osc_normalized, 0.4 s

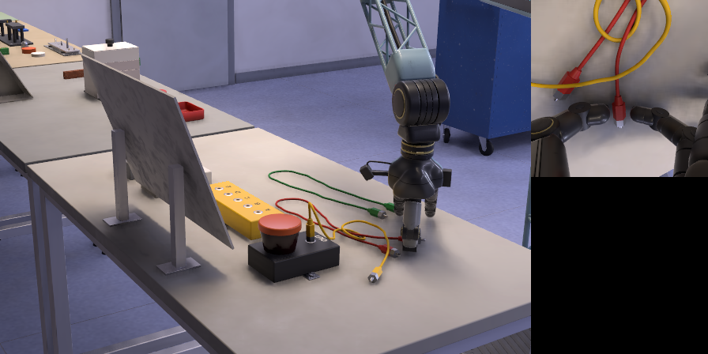R 533 518 3, -1 -4 -100, -36 -93 4, 26, tips 0 -25 156, 30 123 159, 0 24 160, -30 125 157. Camera 1031 1958 647, -14 -94 -33, -99 15 0

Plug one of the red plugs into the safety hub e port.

[-0.005, 0.002, 0.049, 0.000, 0.000, 0.000, 0.80, 0.000, 0.039, -0.015, 0.000, 0.000, 0.000, 0.000, -0.043, -0.005, 0.000, 0.000, 0.000]
